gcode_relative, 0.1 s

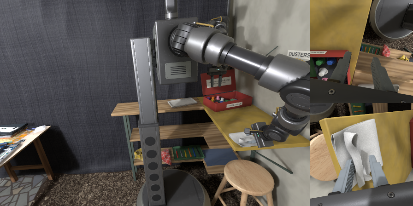R 406 -195 40, -3 74 -67, -2 67 74, 29. L 347 136 246, 0 0 -100, -100 4 0, 38. Base. Camera -76 -888 548, 1 93 -36, 100 -4 -8

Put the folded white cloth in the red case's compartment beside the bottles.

T1 G91 G1 X0.1 Y-3.6 Z4.4 A0.0 B0.0 C0.0 S29.7
